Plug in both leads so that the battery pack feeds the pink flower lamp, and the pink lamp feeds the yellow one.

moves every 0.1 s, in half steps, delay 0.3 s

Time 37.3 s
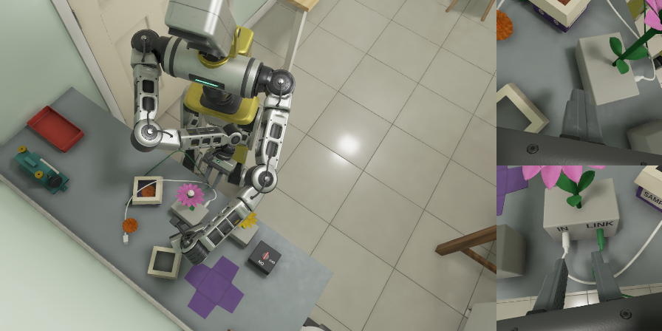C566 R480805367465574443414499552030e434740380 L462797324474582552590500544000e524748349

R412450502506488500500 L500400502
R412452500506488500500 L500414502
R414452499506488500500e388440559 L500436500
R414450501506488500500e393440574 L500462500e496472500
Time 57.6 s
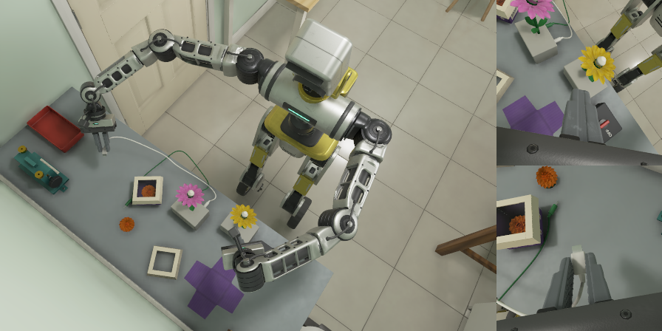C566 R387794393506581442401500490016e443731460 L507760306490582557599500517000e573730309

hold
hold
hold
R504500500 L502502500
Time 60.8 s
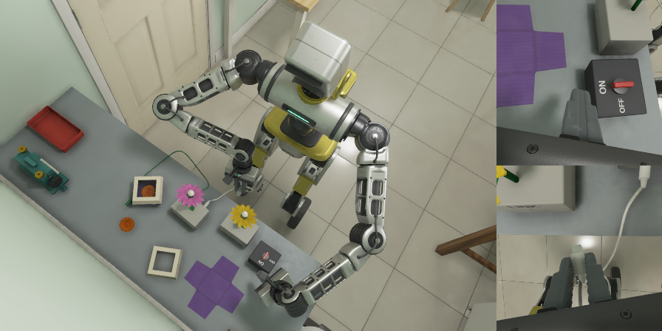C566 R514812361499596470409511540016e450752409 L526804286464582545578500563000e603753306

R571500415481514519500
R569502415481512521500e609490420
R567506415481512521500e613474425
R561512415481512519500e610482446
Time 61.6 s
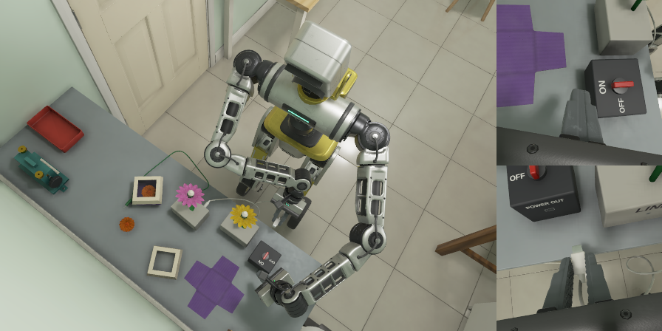C566 R546814330471585456418501557016e493757373 L526804286464582545578500563000e603753306

R485516481
R494506494500500500500
hold
hold
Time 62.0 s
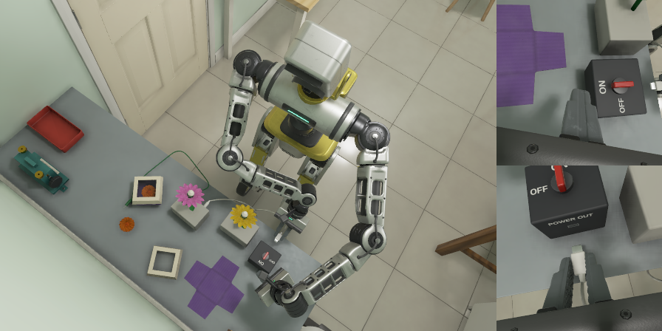C566 R546819319467582453419500558016e499757371 L526804286464582545578500563000e603753306

R500500500
L500504500
L496520504
L492540510
L489562514
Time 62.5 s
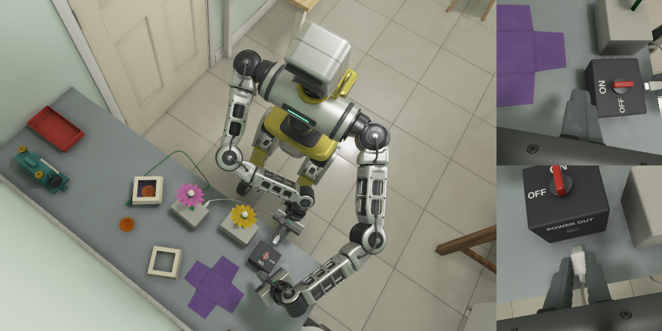C566 R545820319467582453419500558016e499758371 L526804286464582545578500563000e603753306

R498500498 L489574516
R494502488 L489570518
R487502478500500502500 L493558518
R487500478 L499536516
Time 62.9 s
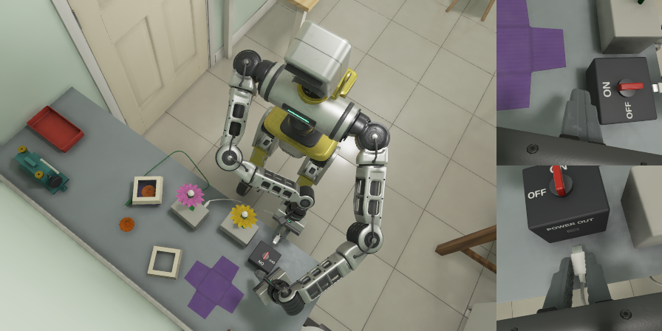C566 R545820319467582453419500558016e499758371 L525812288464582545578500563000e601756307

R489500484 L502518512
R492500488 L504506508
R494500490
R494500492
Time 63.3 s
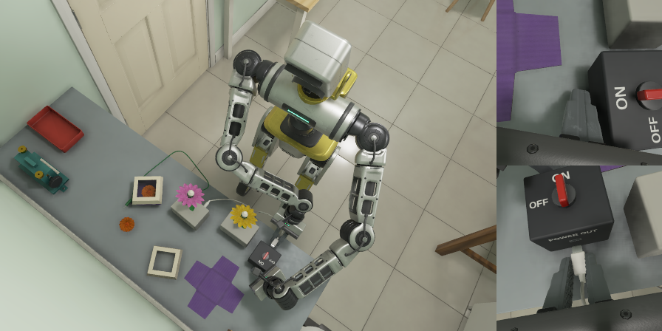C566 R543820315466581453419499558016e499757371 L523824291464582545578500563000e598761310

R492500490
hold
hold
hold
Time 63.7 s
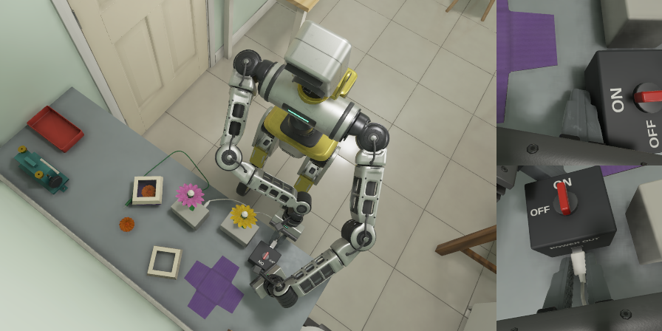C566 R542820314466582453419499558016e499757371 L524825293464582544578500563000e600762310

hold
R492500490 L500500502
R489498486496500502500 L502502504502500498500
R485496483494500504500 L504504510
R483496483 L509506514504502498500
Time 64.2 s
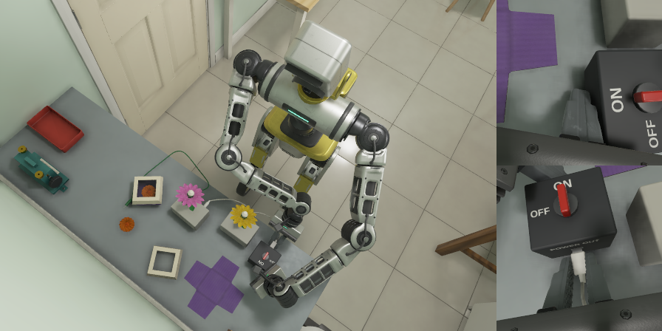C566 R542820313466582454419499558016e498757371 L524825292464582544578500563000e600762310

R483494483492502504500 L511508518504504496500
R481494481492502506500 L511508522506506496500
L511510522
R481494483 L511508520
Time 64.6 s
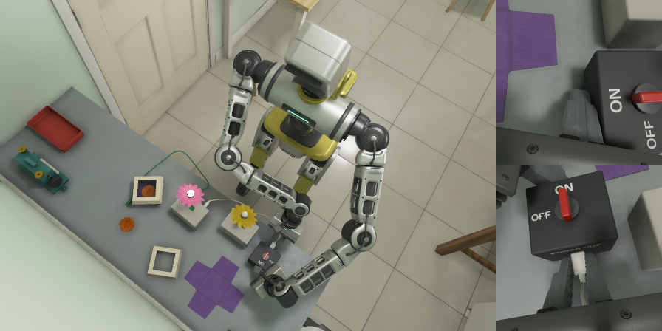C566 R541820312467582453418500558016e498756371 L524825293464582545577499563000e600762310

R485496487494500504500 L507506514502502498500
R492498492498500500500 L504504506500502500500
R494500496 L500502502500502500500
R498500500498500502500 L500500498498500500500
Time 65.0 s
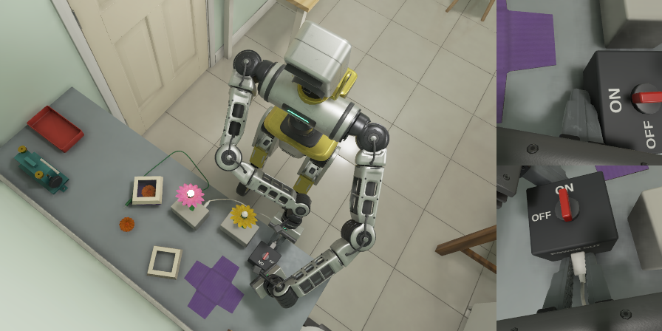C566 R541820312466582453419500558016e498756371 L524825293464582545578499563000e599762310

R500502504 L500500498
hold
R502500506
hold
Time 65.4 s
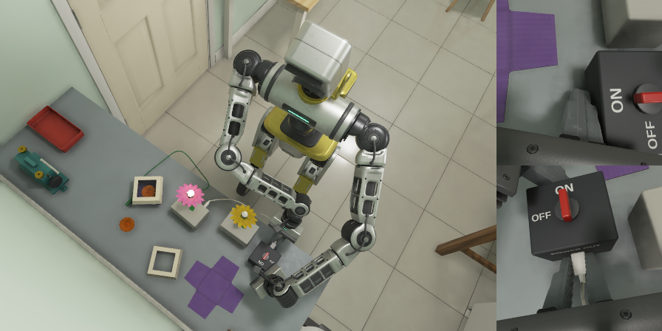C566 R541820312467582453419500558016e498757371 L524825292464582544577500563000e600762310

hold
hold
R502500504502500500517
hold
hold
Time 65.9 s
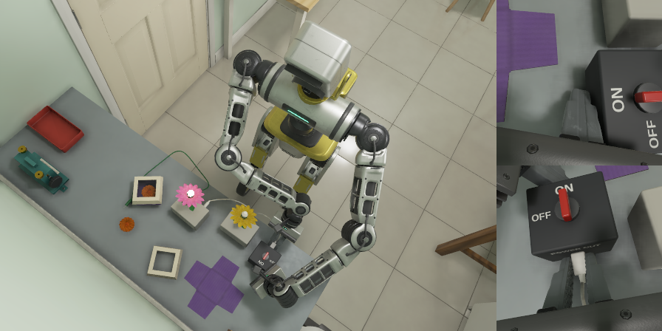C566 R541820312466581452418500558016e498757371 L524825292464582544578500563000e600762310

hold
R504490506 L498494498
R511474516 L496482492
R511460534500498500500 L496460488
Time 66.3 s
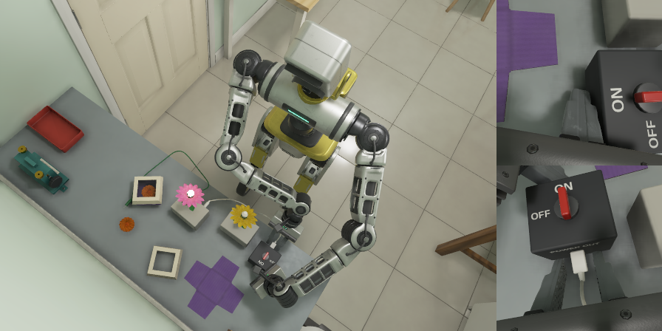C566 R541820313466582453418499558033e498757371 L524825292464582544578500563000e600762310

R504454552502496498500 L497436486
R489460571506492498500 L496418492500502500500
R469474587508488496500e431484517 L488412502500504500500
R454486596510486496500e419470521 L477428519500508500500
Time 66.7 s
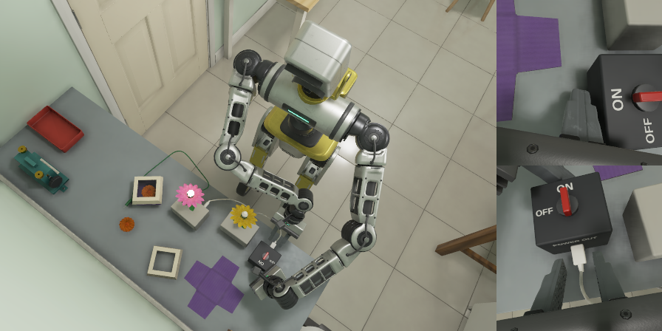C566 R543815316467582453418500557033e497755371 L523821291464582544578500563000e599760309

R442490594512486496500e413464530 L463452535502512500500
R431494587514486495483e408470544 L456476548502516500500
R421498579514484495500e402474560 L454494554500516500500
R413500570512484496500e399472576 L454500556500516500500
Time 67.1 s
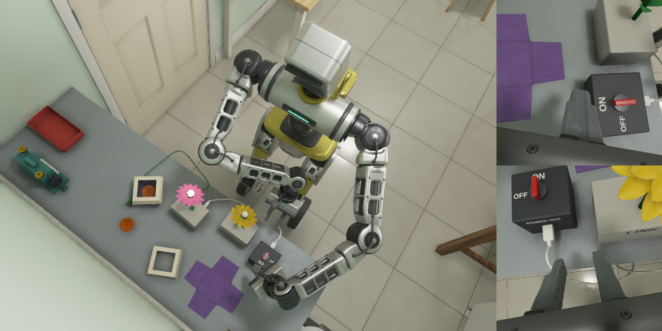C566 R538809334473585454414500550033e483751374 L521804291465582545579500561000e600753306

R408502564512486496500e401464588 L454502556500516500500
R406500560512486496500 L460502550500514500500
R406500558510486496500 L468500539500512500500
R404500554508490496500 L479500525500508500500
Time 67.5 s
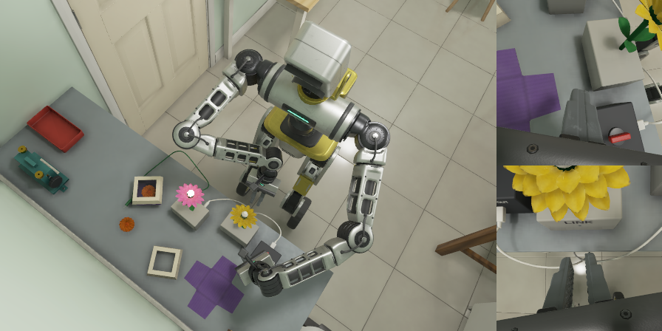C566 R522808351481589459408499540016e463745386 L511801302471582549586500551000e592753307

R400496548508492496500e445456634 L490500510
R398494544e461456636 L498502502
R396494540504498498500e477460635
R393492534504500498500
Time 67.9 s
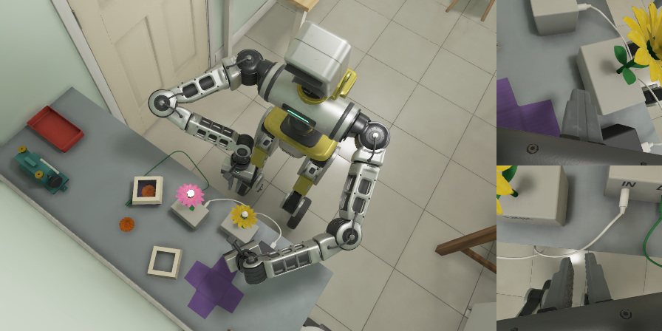C566 R502808363488592464405500531016e445737411 L504801311475582552590500543000e585753309

R391490528502504498500
R391490522
R391490516500506500500
R390490504500506500500
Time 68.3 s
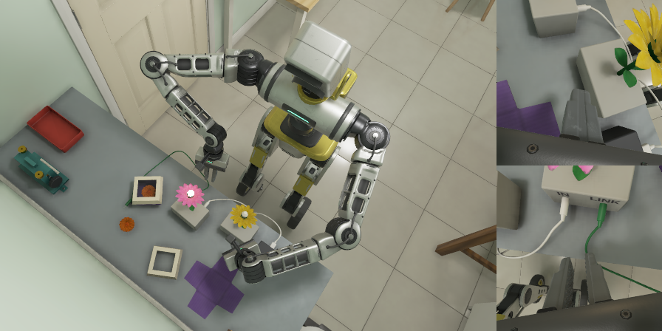C566 R480806372491594467404501529016e440728440 L504802311475582552590500543000e585753309

R390492494500506500500
R389492482500504498500
R391492472500504498500e497488482
R394494464500506500500e490486462
